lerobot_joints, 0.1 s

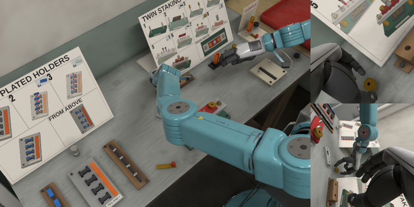R joints 66 54 -85 121 22 -27 24, 477 -89 172, 51 18 -84, 32 87 38, 33, tips 15 23 124, 24 71 125, 6 71 125. L joints 74 16 -97 53 53 -36 44, 639 111 27, 0 0 -100, -97 25 0, 23, tips 15 -20 124, 15 -74 125, 6 -43 75. Torso joints 349. Base. Camera 29 614 1006, 46 -37 -81, -64 -77 -2
{"right_j1.pos": 65.7, "right_j2.pos": 53.8, "right_j3.pos": -85.4, "right_j4.pos": 121.0, "right_j5.pos": 21.6, "right_j6.pos": -26.6, "right_j7.pos": 24.0, "right_grip.pos": 35, "right_thumb_x.pos": 15.4, "right_thumb_y.pos": 22.6, "right_thumb_z.pos": 124.2, "right_index_x.pos": 24.1, "right_index_y.pos": 71.2, "right_index_z.pos": 125.0, "right_middle_x.pos": 6.2, "right_middle_y.pos": 71.0, "right_middle_z.pos": 125.1, "left_j1.pos": 73.8, "left_j2.pos": 15.9, "left_j3.pos": -97.5, "left_j4.pos": 53.2, "left_j5.pos": 53.5, "left_j6.pos": -36.2, "left_j7.pos": 43.9, "left_grip.pos": 24, "left_thumb_x.pos": 15.2, "left_thumb_y.pos": -20.4, "left_thumb_z.pos": 124.2, "left_index_x.pos": 15.4, "left_index_y.pos": -74.1, "left_index_z.pos": 125.1, "left_middle_x.pos": 6.3, "left_middle_y.pos": -43.4, "left_middle_z.pos": 74.8, "t1.pos": 348.7, "forward.pos": 0.0, "left.pos": 0.0, "turn_left.pos": 0.0}

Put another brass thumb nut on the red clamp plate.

{"right_j1.pos": 65.7, "right_j2.pos": 53.8, "right_j3.pos": -85.4, "right_j4.pos": 121.0, "right_j5.pos": 21.6, "right_j6.pos": -26.6, "right_j7.pos": 24.0, "right_grip.pos": 35, "right_thumb_x.pos": 15.3, "right_thumb_y.pos": 22.7, "right_thumb_z.pos": 124.2, "right_index_x.pos": 24.7, "right_index_y.pos": 71.5, "right_index_z.pos": 125.0, "right_middle_x.pos": 5.6, "right_middle_y.pos": 71.8, "right_middle_z.pos": 125.1, "left_j1.pos": 72.7, "left_j2.pos": 14.9, "left_j3.pos": -97.4, "left_j4.pos": 51.1, "left_j5.pos": 53.3, "left_j6.pos": -35.0, "left_j7.pos": 43.3, "left_grip.pos": 19, "left_thumb_x.pos": 15.2, "left_thumb_y.pos": -24.4, "left_thumb_z.pos": 124.2, "left_index_x.pos": 15.4, "left_index_y.pos": -70.1, "left_index_z.pos": 125.1, "left_middle_x.pos": 6.3, "left_middle_y.pos": -43.2, "left_middle_z.pos": 74.5, "t1.pos": 348.7, "forward.pos": 0.2, "left.pos": 0.0, "turn_left.pos": 0.0}
